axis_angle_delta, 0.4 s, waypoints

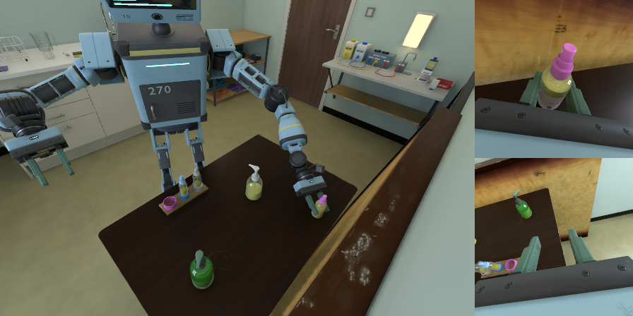R 569 -348 1117, 75 33 -57, 41 -91 1, 47. L 745 427 872, 92 1 -40, 2 -100 1, 38. Base. Camera 1103 -60 1545, -71 28 -65, 34 94 4

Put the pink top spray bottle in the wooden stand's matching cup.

right position: 0.0 0.0 0.0; rotation: 0.36 -0.62 0.69 0.2
left position: -6.5 -3.1 1.9; rotation: 0.17 0.97 0.18 0.1; gripper: 3.4
base: 0.0 0.0 0.0
